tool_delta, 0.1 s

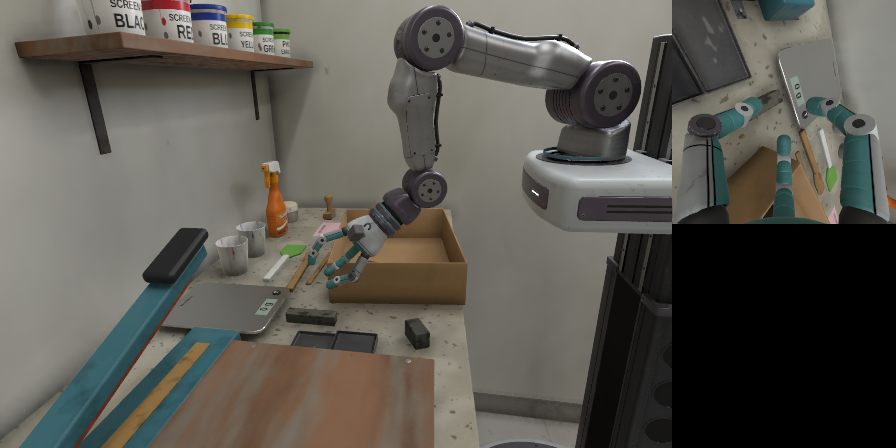R -36 313 663, -78 62 -8, -39 -38 84, 46, tips 0 -30 123, 26 15 123, -26 15 123. Camera 1270, -2 32 95, 100 5 0

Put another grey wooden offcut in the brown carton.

R487484532501502498501t500500500i500501500m500500500
